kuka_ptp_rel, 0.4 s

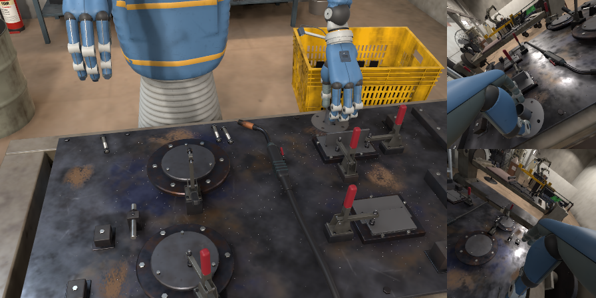R joints 164 -6 3 120 8 -7 -1, 638 -206 351, 0 0 -100, 100 0 0, 154, tips 26 -17 196, 37 167 199, 7 168 200, -22 168 194. L joints 138 36 -13 120 -19 22 -20, 576 503 57, 0 0 -100, -100 0 0, 60, tips 27 -32 198, 37 -118 200, 7 -118 200, -22 -119 194. Torso joints 233. Camera 1673 -50 849, -76 12 -64, 16 99 0

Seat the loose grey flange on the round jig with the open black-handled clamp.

L: PTP_REL {A1 -1.51, A2 0.30, A3 0.64, A4 -0.60, A5 -0.16, A6 0.69, A7 -0.01}
L: GRIP(45.3)
L: SET_thumb({thumb_x 0.2, thumb_y -10.8, thumb_z -2.5})
L: SET_index({index_x -0.1, index_y 5.7, index_z -1.6})
L: SET_middle({middle_x 0.0, middle_y 2.8, middle_z -1.0})
